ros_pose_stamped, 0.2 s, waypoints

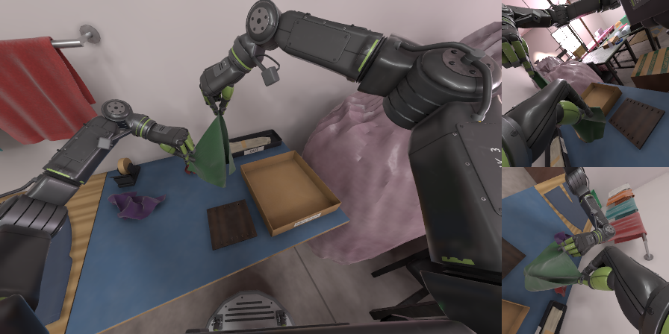R 551 66 1192, 35 12 -93, -25 97 3, 0, tips 16 41 126, 16 53 126, 7 45 63, -10 43 56, -22 41 51. L 492 168 1054, -8 -40 -91, 19 89 -41, 0, tips 8 -52 120, 19 -36 119, 7 -46 63, -10 -43 56, -22 -41 51. Base. Head -3 46. Camera 105 -2 1423, 69 -4 -72, -5 -100 0
right_pose: {position: {x: 0.5506, y: 0.0659, z: 1.1923}, orientation: {x: -0.122, y: 0.975, z: 0.036, w: 0.182}}
right_gripper: {position: 0.0000}
right_thumb: {thumb_x: 0.0165, thumb_y: 0.0406, thumb_z: 0.1261}
right_index: {index_x: 0.0163, index_y: 0.0533, index_z: 0.1261}
right_middle: {middle_x: 0.0066, middle_y: 0.0450, middle_z: 0.0629}
right_ring: {ring_x: -0.0100, ring_y: 0.0431, ring_z: 0.0559}
right_little: {little_x: -0.0216, little_y: 0.0415, little_z: 0.0512}
left_pose: {position: {x: 0.4919, y: 0.1678, z: 1.0537}, orientation: {x: -0.103, y: -0.973, z: 0.207, w: 0.020}}
left_gripper: {position: 0.0000}
left_thumb: {thumb_x: 0.0077, thumb_y: -0.0521, thumb_z: 0.1202}
left_index: {index_x: 0.0195, index_y: -0.0355, index_z: 0.1193}
left_middle: {middle_x: 0.0067, middle_y: -0.0455, middle_z: 0.0626}
left_ring: {ring_x: -0.0100, ring_y: -0.0428, ring_z: 0.0556}
left_little: {little_x: -0.0217, little_y: -0.0414, little_z: 0.0510}
base: {forward: 0.0000, left: 0.0000, turn_left: 0.000}
head: {pan: -0.050, tilt: 0.804}

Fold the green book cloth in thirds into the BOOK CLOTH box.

right_pose: {position: {x: 0.5507, y: 0.0706, z: 1.1934}, orientation: {x: -0.157, y: 0.967, z: 0.039, w: 0.197}}
right_thumb: {thumb_x: 0.0178, thumb_y: 0.0666, thumb_z: 0.1161}
right_index: {index_x: 0.0214, index_y: 0.0275, index_z: 0.1151}
right_middle: {middle_x: 0.0066, middle_y: 0.0450, middle_z: 0.0628}
right_ring: {ring_x: -0.0101, ring_y: 0.0434, ring_z: 0.0557}
right_little: {little_x: -0.0212, little_y: 0.0415, little_z: 0.0512}
left_pose: {position: {x: 0.4952, y: 0.1646, z: 1.0485}, orientation: {x: -0.090, y: -0.973, z: 0.212, w: 0.017}}
left_thumb: {thumb_x: 0.0171, thumb_y: -0.0633, thumb_z: 0.1158}
left_index: {index_x: 0.0204, index_y: -0.0291, index_z: 0.1156}
left_middle: {middle_x: 0.0067, middle_y: -0.0442, middle_z: 0.0632}
left_ring: {ring_x: -0.0100, ring_y: -0.0426, ring_z: 0.0556}
left_little: {little_x: -0.0210, little_y: -0.0406, little_z: 0.0517}
base: {forward: -0.0001, left: 0.0002, turn_left: 0.000}
head: {pan: -0.052, tilt: 0.804}
